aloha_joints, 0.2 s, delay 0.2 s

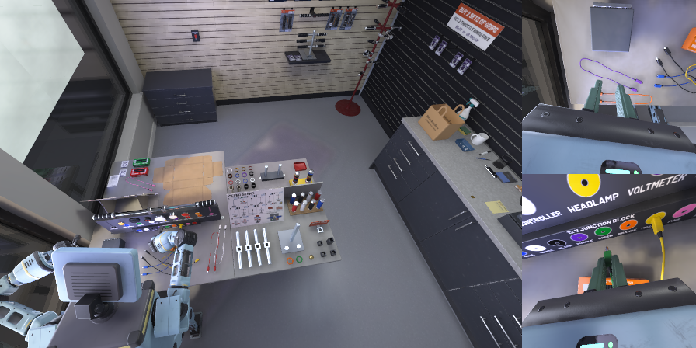R joints 111 10 -129 94 -136 56 -69, 560 -53 62, 60 0 -80, 0 -100 0, 12. L joints 134 67 -114 123 -85 81 -137, 411 317 246, 8 -2 -100, -19 -98 0, 26. Torso joints 465. Base. Camera -70 -601 1642, 56 -11 -82, -15 -99 3
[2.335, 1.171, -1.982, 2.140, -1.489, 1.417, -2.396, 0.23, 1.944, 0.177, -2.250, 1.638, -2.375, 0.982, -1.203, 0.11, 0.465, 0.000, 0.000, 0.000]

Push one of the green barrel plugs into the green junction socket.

[2.335, 1.171, -1.982, 2.140, -1.488, 1.417, -2.396, 0.23, 1.922, 0.169, -2.250, 1.563, -2.365, 0.934, -1.242, 0.00, 0.465, 0.000, 0.000, 0.000]
